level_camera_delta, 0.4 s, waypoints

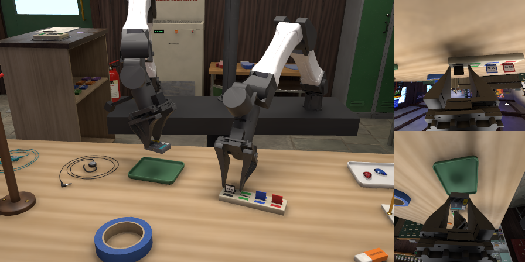R -123 394 861, 37 91 -21, 52 -1 85, 39. L 88 455 738, -28 71 -65, 93 2 -38, 40. Camera 484, 0 39 92, 100 0 0

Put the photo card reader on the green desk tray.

R498547504502498501490 L508457517500500500500
